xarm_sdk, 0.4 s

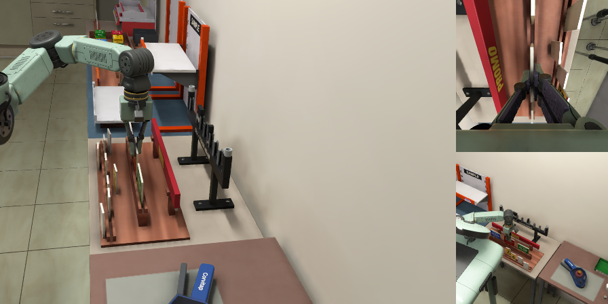R 595 -7 925, 0 0 -100, -99 14 0, 4. Base. Camera 317 -1165 1530, 39 80 -45, 91 -39 9
arm.set_servo_cartesian([595.1, -7.2, 925.3, 179.8, -0.2, -98.0])
arm.set_gripper_position(28)
base.move(0.0, 0.0, 0.0)

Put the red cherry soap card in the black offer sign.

arm.set_servo_cartesian([608.2, 2.4, 1006.7, 180.0, -0.2, -98.1])
arm.set_gripper_position(0)
base.move(-0.1, -0.1, 0.0)
